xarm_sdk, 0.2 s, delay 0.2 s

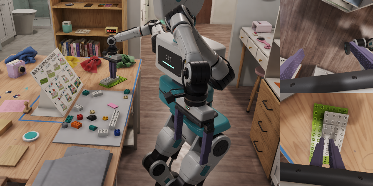R 158 -676 45, 0 0 -100, 41 -91 0, 13. L 354 472 288, 0 0 -100, 0 -100 0, 128. Base. Camera 837 1064 861, -41 -79 -45, -89 45 1
right.set_servo_cartesian([158.3, -676.4, 45.0, 179.8, 0.0, 24.5])
right.set_gripper_position(89)
left.set_servo_cartesian([354.2, 471.7, 287.6, -180.0, 0.0, -0.1])
left.set_gripper_position(850)
base.move(0.0, 0.0, 0.0)

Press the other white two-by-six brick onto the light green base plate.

right.set_servo_cartesian([158.5, -676.3, 28.7, 179.9, -0.1, 24.5])
left.set_servo_cartesian([354.4, 471.1, 287.7, -179.9, 0.0, -0.1])
